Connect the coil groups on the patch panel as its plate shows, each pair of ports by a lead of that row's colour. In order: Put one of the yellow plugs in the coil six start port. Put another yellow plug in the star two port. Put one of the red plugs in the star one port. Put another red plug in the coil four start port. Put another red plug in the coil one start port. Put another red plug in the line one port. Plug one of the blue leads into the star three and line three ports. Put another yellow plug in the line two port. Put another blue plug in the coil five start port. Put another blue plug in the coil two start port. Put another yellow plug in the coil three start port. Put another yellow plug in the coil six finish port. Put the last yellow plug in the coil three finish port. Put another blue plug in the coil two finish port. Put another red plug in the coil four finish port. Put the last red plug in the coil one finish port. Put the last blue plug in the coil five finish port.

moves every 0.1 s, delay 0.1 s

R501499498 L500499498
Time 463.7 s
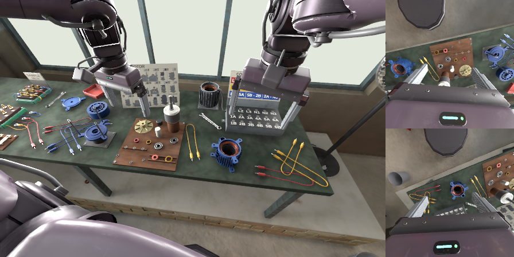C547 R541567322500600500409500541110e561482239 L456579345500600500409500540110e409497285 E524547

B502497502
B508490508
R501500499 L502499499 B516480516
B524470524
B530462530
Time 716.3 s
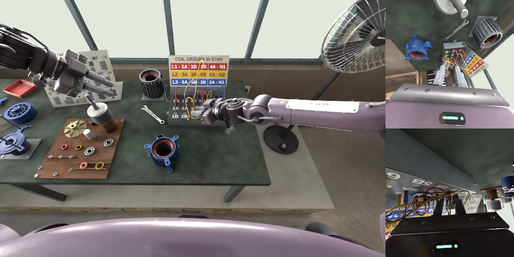C554 R504631368434556550439500421020e606556295 L438587351562574526494472596023e375539259 E502555

R502499498500500500503 L501499499
R508493493 L505497499503504502500
R516484487 L510494498507508504500
R524470482 L515491497511513506500
R527459480502499499500 L518489497514516507500
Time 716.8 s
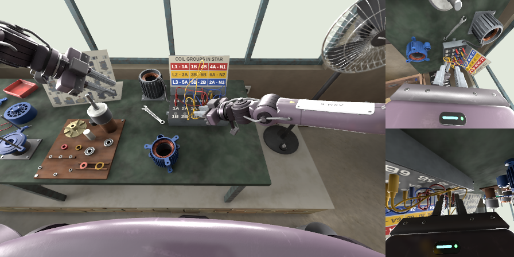C554 R509626364435557550439500421023e610554291 L441586351561575526503465594023e375539260 E502555

R524459482507491493500e522474475 L519489498515518507500
R520464486514483486500 L519491498515518508500
R517472489518477481500 L519493499515518508500
R516480490520474479500 L519493499514518507500
R515484491521472480500 L520494498514518508500
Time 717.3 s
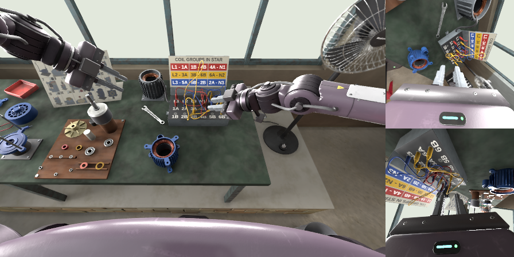C554 R521607356435561545472535411023e621541277 L452581351559576526542443570023e377534264 E502555

R515486491521471480500 L519495497515518508500e507488507
R514488490521471481500e500483493 L519496497515519508500
R514489490521471482500 L519496498514519508500
R514488492521470483500 L519498498514519508500
R515490492521469483500e502497495 L519499498514518508500
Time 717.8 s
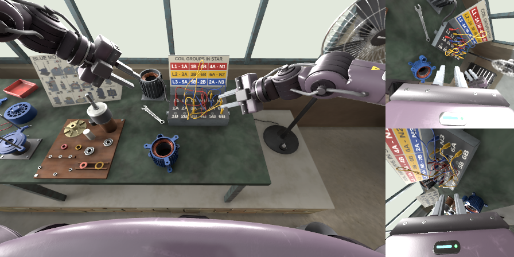C554 R528600352436568535530565430023e623533273 L461578350557578527569437537023e380529267 E502555

R514490492521468484500e503498495 L519500498514518507500
R514490491520468486500e500492496 L519501498514519507500
R514489491520468487500e500494496 L519502497514519508500
R514489491521467487500e500496497 L519502498514519508500
R513490491520466488500 L519501498513519508500
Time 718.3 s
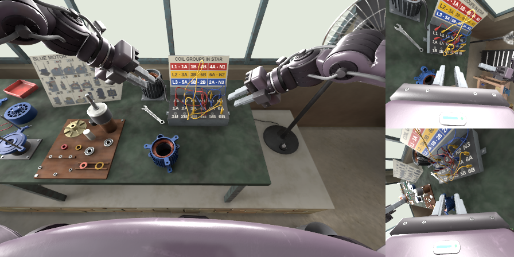C554 R536595347437574525574566490023e624531268 L471580350555579528583445493023e383524271 E502555

R513490492520466489500 L519502498513519508500
R514490492520466491500e498495499 L519502498513519508500
R513489491520465492500e498495499 L518502498513519508500
R514489491519465492500e497494501 L518502498514519508500
R514489491519465493500e497495502 L519502498513520508500
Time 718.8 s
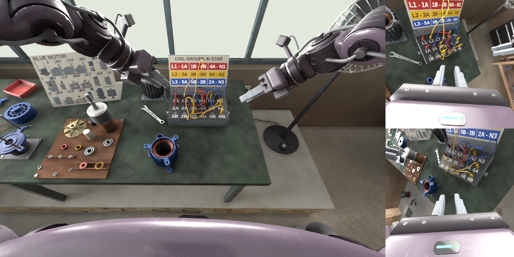C554 R544589343439578513567543560023e624527266 L482581349552580528580465451023e389518277 E502555

R513489491519464494500 L518502498513520508500
R513490492519464495500 L518502498513519508500
R512490492518465496500e496493504 L517502497512518508500
R511491492516468498500 L516501498511517507500
R509493494512476499500 L512501499508512505500
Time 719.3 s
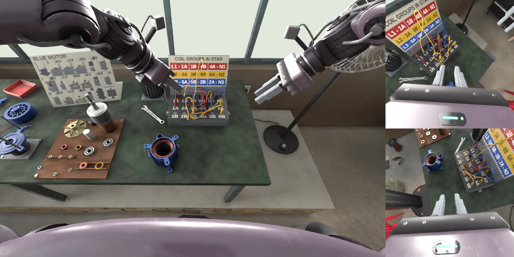C554 R551584339442581501515509598023e623524266 L492582349550582529559492420023e397513282 E502555

R505495496507485499500e498499504 L507501498505508503500
R501498497503493499500
hold
R499499499 L499499499500500500500
hold
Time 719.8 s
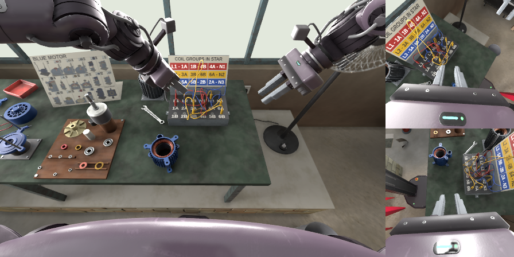C554 R553583338443582497496500600023e622523266 L495583349550582529551500414023e400511284 E502555

hold
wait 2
R498499498
L498500499
hold
hold
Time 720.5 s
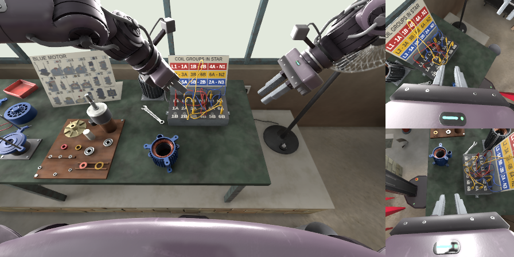C554 R553583338443582497496500600023e622523267 L494583349549582529551500414023e400511284 E502555

hold
L500499499 B500501500
B500505500
B500511500
B499517500
B499523500
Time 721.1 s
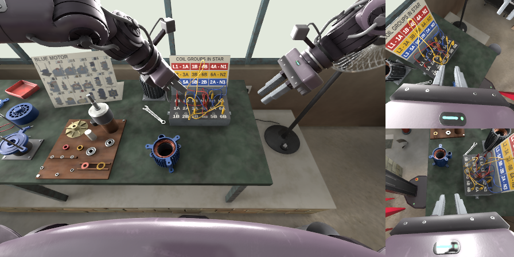C554 R552583338442582497496500600023e622523267 L494583349549582529551500414023e399511284 E502555

B499528500
B499533500
B498537500
B498542500
R499499499 B498547500
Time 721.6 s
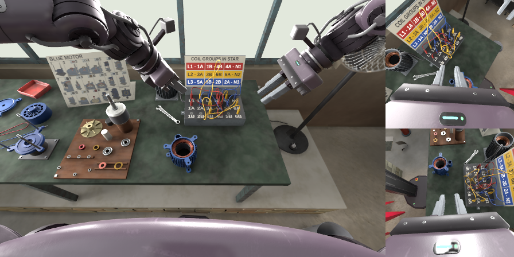C554 R552583338443582497496500600023e624523267 L494583349549582529551500414023e401511284 E502555

B498551500
B498555500
B498559500
B498562500
B498564500
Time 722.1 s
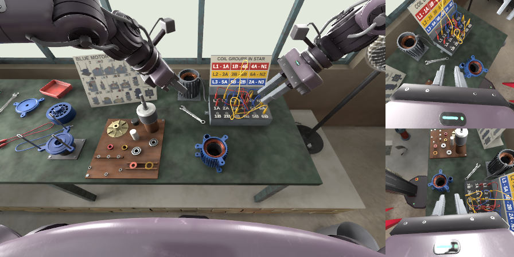C554 R552583338443582497496500600023e625523267 L494583349549582529551500414023e402511284 E502555

B497566500
B497568500
B497570500
B497571500
B497571499
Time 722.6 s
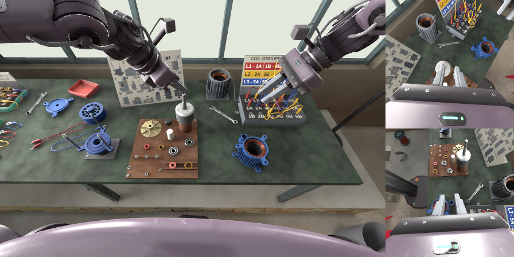C554 R553583338443582497496500600023e626523267 L494583349549582529551500414023e403511284 E502555

B498571500
B498571500
B497570500
B497569500
B497567500
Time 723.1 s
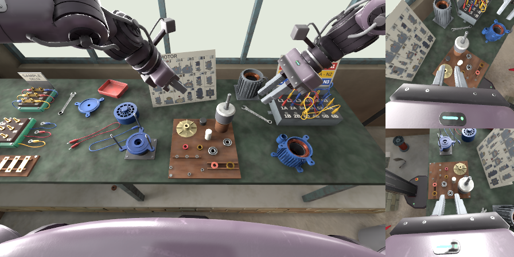C554 R553583338443582497496500600023e626523266 L494583349549582529551500414023e404511284 E502555

B498565500
B498562500
B498560500
B497556499
B498552499
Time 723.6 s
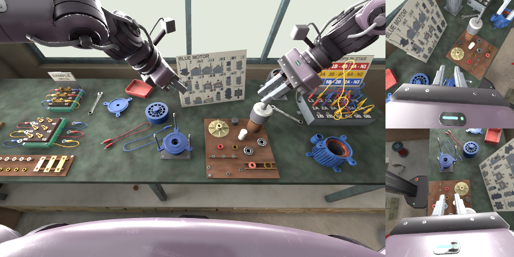C554 R553583338443582497496500600023e625523267 L494583349549582529551500414023e403511284 E502555

B498548500
B498544501
B498540500
B499535500
B499530500
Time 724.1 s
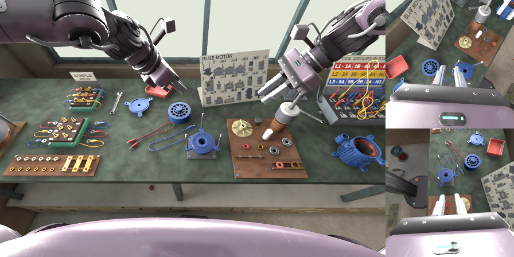C554 R553583338443582497496500600023e624523267 L494583349550582529551500414023e402511284 E502555

B499524500
B499518500
B500512500
B500507500
hold
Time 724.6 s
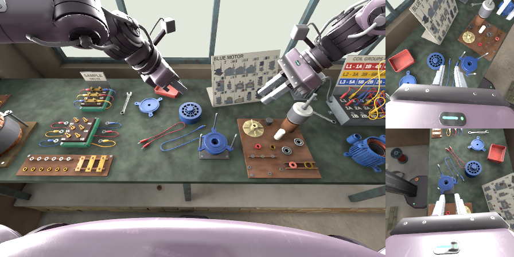C554 R553583338443582497496500600023e623523267 L495583349550582529551500414023e401511284 E502555

hold
hold
hold
hold
L501511500502500497497
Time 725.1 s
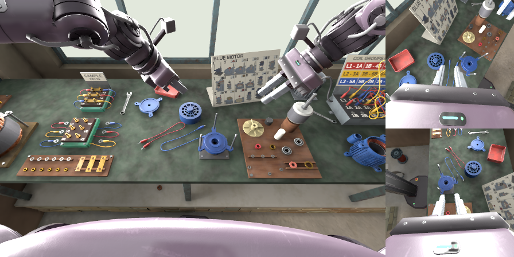C554 R553583338443582497496500600023e622523267 L494583349549582529551500414023e399511284 E502555

L505524502503500494500
L509537504505499491500
L511546505507499489500e491540516
L512552504507500488500e491550517
L512552505507500489500e494553516
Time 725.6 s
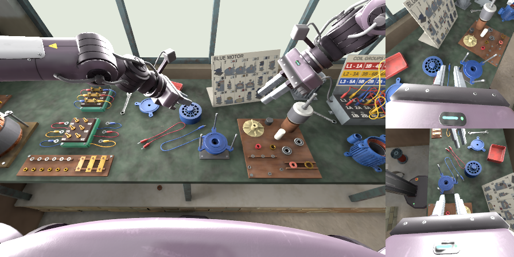C554 R553583338443582497496500600023e622523267 L499601351560572535551500414020e396522289 E502555

L513552505507499490500e502547516
L513553505505499492500e511541518
L514551505503500495500e512542516
Re498499503 L514546505502500497500e515540514
L510535503e514527511
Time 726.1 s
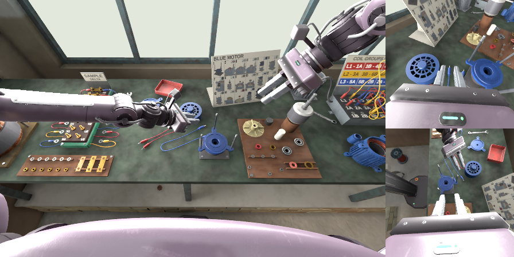C554 R553583338443582498496500600023e622523267 L507630354569560541551500414020e398547298 E502555

L506520502
L502508500
L500502499
L500500499
hold
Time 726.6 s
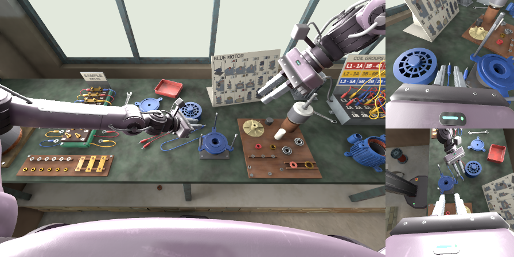C554 R553582338443582498496500600023e622523266 L509638355569559542552500414020e402555301 E502555

hold
hold
L502503501
L505508503
L507512504501501499500
L506514503
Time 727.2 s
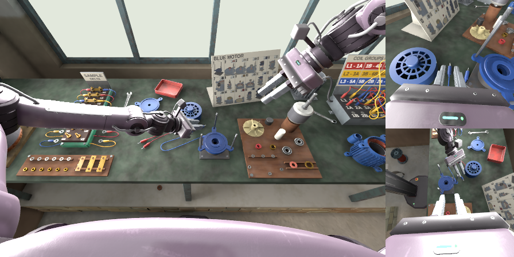C554 R553583338443582497496500600023e622523267 L511640356569559542551500414020e404556302 E502555

L503512501
L501507500
L499503499
L499501499
hold
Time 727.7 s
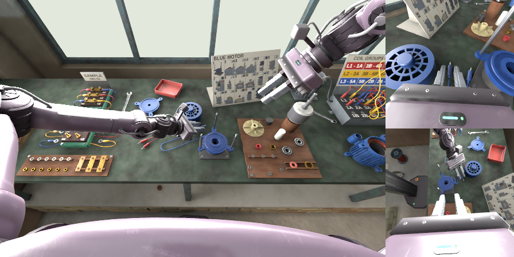C554 R553583338443582497496500600023e622523266 L512645357570558541551500414020e407560303 E502555

L499499500500500500480
hold
hold
hold
hold
hold
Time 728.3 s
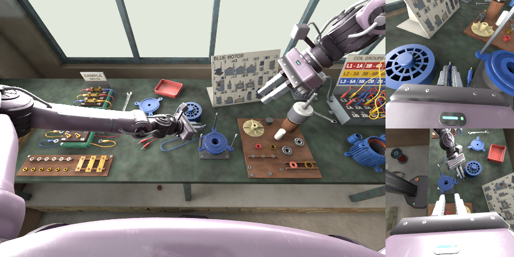C554 R553583338443582497496500600023e622523266 L512645357570558541551500414009e407560303 E502555

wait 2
R499499499500500500497 L496490497
L491478494500499500500
L483463492498497499500
L476453491495495498500e473473481
Re498498503 L472448492493493497500e471471475
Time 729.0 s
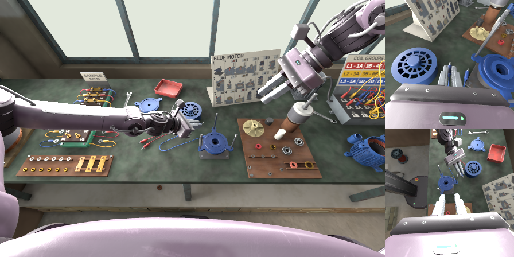C554 R553583338443582497496500600020e622523266 L508636355569558542553499415008e401555299 E502555

L472448492491491496500e471477471
L471448493489489495500e472480468
L470448494488488494500e477483468
L470448495488487493500e479486467
L471448495488486493500e483489469
